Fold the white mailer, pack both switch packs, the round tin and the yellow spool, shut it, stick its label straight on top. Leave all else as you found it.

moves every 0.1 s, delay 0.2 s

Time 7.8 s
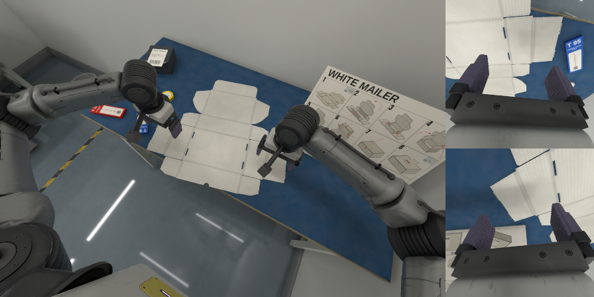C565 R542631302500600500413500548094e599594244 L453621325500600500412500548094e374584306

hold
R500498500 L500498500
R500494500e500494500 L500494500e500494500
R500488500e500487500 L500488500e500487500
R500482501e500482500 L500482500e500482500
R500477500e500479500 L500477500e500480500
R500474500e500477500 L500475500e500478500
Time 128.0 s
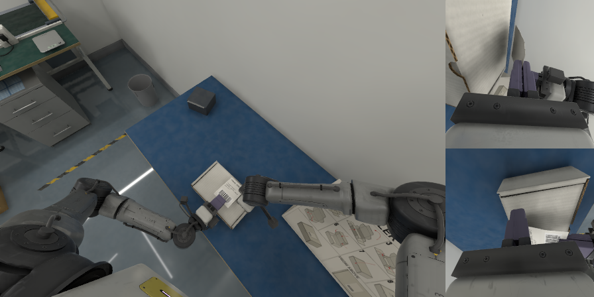C565 R525673276502600502430503429000e590584254 L500673278568523570516403517000e394643274

R473509526 L495518496492500508500
R474511524 L497514498494500506500
R481519519 L499508498
R488526512e479518505
R494522505
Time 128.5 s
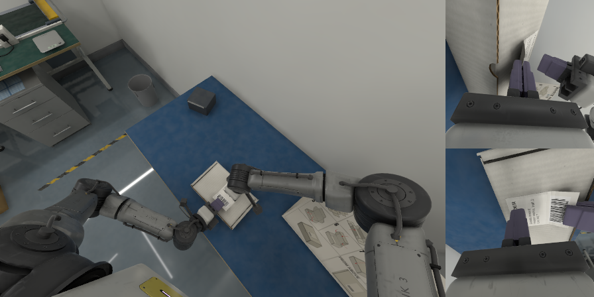C565 R514679287502600502430503429000e579590260 L498683276562545564531411532000e394643274

R498514501 L500500499500500500516
R501507500
hold
hold
hold
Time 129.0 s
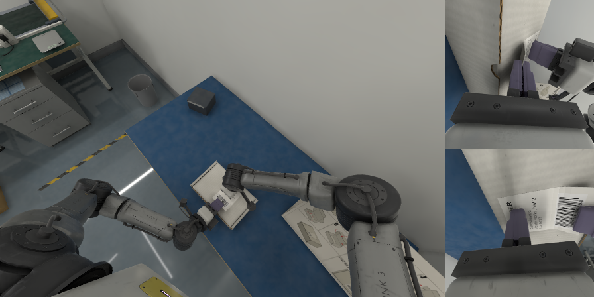C565 R511686290502600502430503429000e573595261 L498684276562545564531411532005e394644274

hold
hold
L499499498500500499500
L497496498502500498500
L493493494506502495500
R500503499 L488490494508504492500e486492501
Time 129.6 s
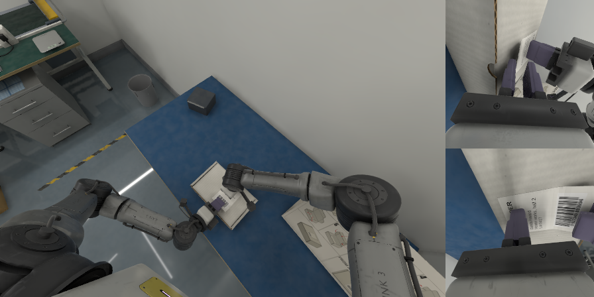C565 R511686290502600502430503429000e573595261 L498683276563544564530410531016e394644273

R498496497 L479490507507508491500e476478513
R494490493 L473490524506511493500e468465523
R486493487 L470490535504510496500
R481503481 L471490538501506498500
R486510485 L473490538499502501500
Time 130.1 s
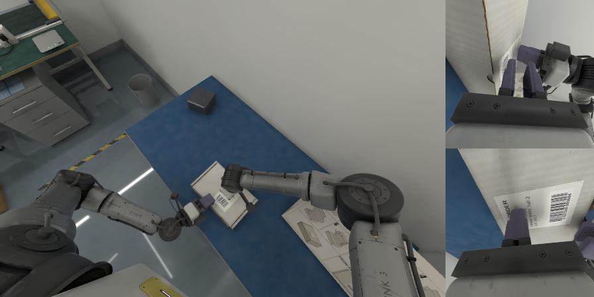C565 R509683288502600502430503429000e573594261 L488677281576527560521404517016e384635278

R495511494 L475490539499499502540
L476489541498497503540
R501502501 L476487541497495504540
R499496498 L475485540496493505540
R495490494 L478485536496493505540e489470510
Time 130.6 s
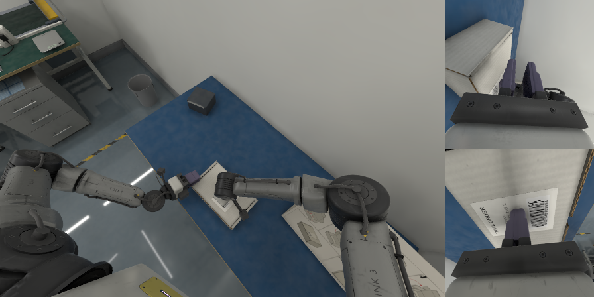C565 R505686283502600502430503429000e570598261 L473672302575530559524405519016e371616286

R486493487e493497504 L487490522498495503540
R481503481e487505503 L495496507499498501540
R486510485 L499500499500500500540
R495512494 L500501499500500500540
L501500500500500500540
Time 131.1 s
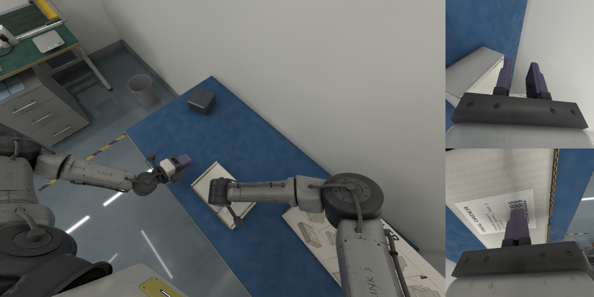C565 R499685276502600502430503429000e568597262 L466666315568537563527407526030e367603290

R501502501 L501500500500500500540
R501492501 L500501500500500500540
R503481500500500500540 L500500500500500500532
R509472495500500500540
R517470488500500500540
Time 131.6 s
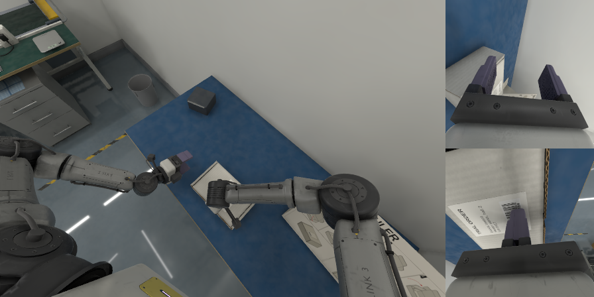C565 R498684276502600502430503429000e567598262 L466667315568537563527407525075e367604290

R525476481500500500540e529478494
R531484477500500500540e531482490
R533488475500500500540e534485486
R533488475499500500540e533486484
R533488475499500500540
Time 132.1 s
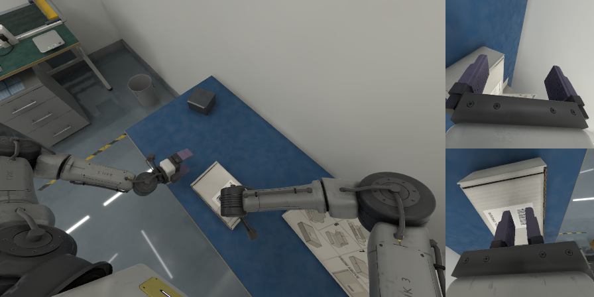C565 R508672269502600503430503429021e580588260 L466666315568537563527407525094e366603290

R532489476500500500540
R527490480500500500540
R520492485500500500537
R511496492
hold
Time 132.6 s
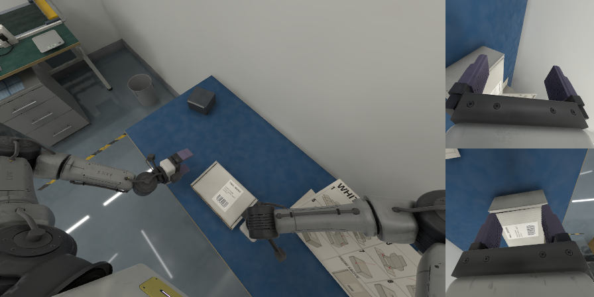C565 R527665255501600503430503429071e597581250 L466666315568537563527407525094e366603290

R500500500
hold
hold
hold
hold
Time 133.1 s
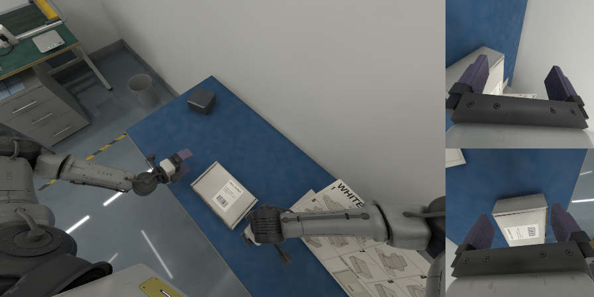C565 R528664253502600503430503429094e600580247 L466666315568537563527407525094e366603290

hold
hold
hold
hold
hold
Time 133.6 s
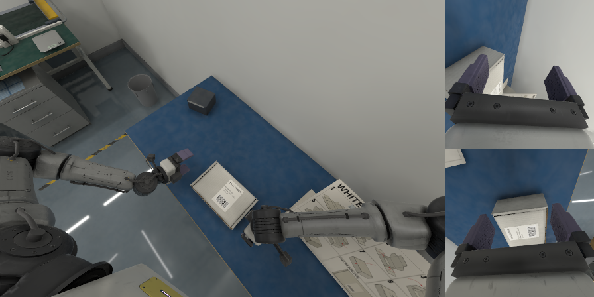C565 R528664254502600503430503429094e600580247 L466666315568537563527407525094e366603290

done
